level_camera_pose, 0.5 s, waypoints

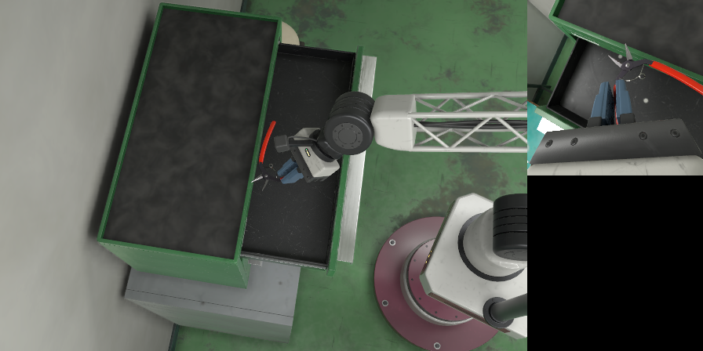R 20 1115 393, -62 74 -28, -40 0 91, 8. Camera 2420, -3 94 33, 100 3 0
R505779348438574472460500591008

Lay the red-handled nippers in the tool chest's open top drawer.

R510779349439574472458500591000
